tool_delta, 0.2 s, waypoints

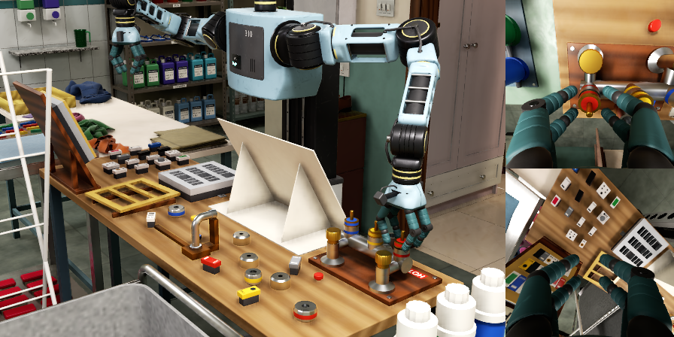R -399 329 2069, 0 100 0, 97 0 -26, 27, tips 19 -22 131, 19 22 131, -19 22 131, -19 -22 131. L 317 574 1279, 0 100 0, -61 0 79, 34, tips 19 25 131, 19 -25 131, -19 -25 131, -19 25 131. Base. Camera 684, 0 31 95, 100 1 0

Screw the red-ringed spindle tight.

R500500500500500500500t500500500i500500500m500500500r500500500 L500500500500500426499t500501500i500500500m500500500r500501500 B500500500
